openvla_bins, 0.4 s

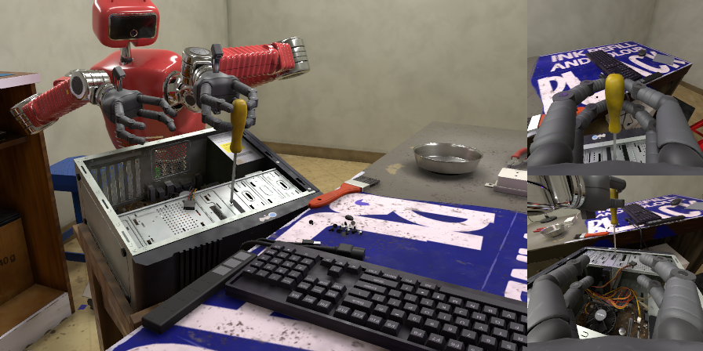R -236 -108 1040, 76 47 -44, -63 39 -68, 70, tips 18 -43 146, 18 43 147, -18 43 147, -18 -43 147. L -48 -110 871, 41 54 -73, -91 17 -39, 20, tips 19 17 145, 18 -18 145, -18 -17 146, -18 17 145. Camera 1104, -2 -94 -33

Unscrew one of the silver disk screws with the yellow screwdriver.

128 128 128 128 128 128 143 128 128 128 128 128 128 128 128 128 128 128 128 129 125 125 128 128 128 9 128 128 128 128 128 128 128 128 128 128 128 128
